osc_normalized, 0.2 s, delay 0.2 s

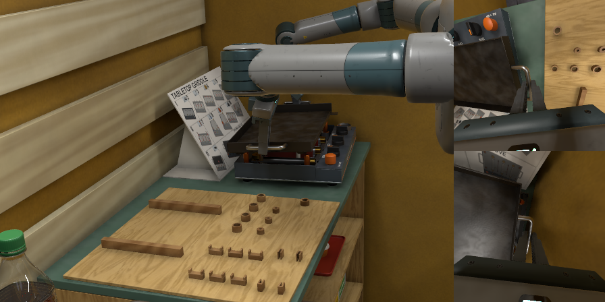R 554 -740 1006, -4 -38 -92, 0 -93 38, 12. L 567 -257 998, 15 -29 -94, 2 96 -29, 12. Base. Camera 201 1339 1528, 27 -91 -31, -96 -26 -6

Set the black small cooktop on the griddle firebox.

[-0.001, -0.002, -0.001, 0.000, 0.000, 0.000, 1.00, 0.003, -0.001, -0.004, 0.000, 0.000, 0.000, 1.00, 0.000, 0.000, 0.000]
